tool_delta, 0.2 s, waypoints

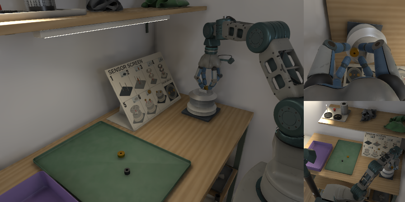R 271 388 948, 0 100 0, -98 0 -20, 37, tips 0 -28 157, 28 0 157, 0 28 157, -28 0 157. Base. Camera 532, -1 45 89, 100 3 0

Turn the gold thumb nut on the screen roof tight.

R500500500500500442501t500500500i500500500m500500500r500500500
